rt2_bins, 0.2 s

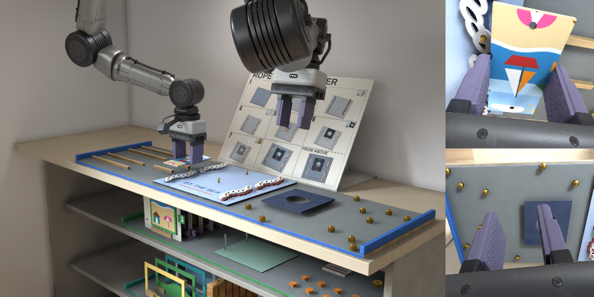R 106 -282 217, -26 -5 -97, -17 99 0, 36. L 196 152 53, 0 0 -100, -2 100 0, 57. Base. Camera -747 -977 415, 67 71 -22, 72 -69 0

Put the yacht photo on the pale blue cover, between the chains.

0 128 128 128 128 128 128 157 130 88 128 128 128 128 128 128 128 128
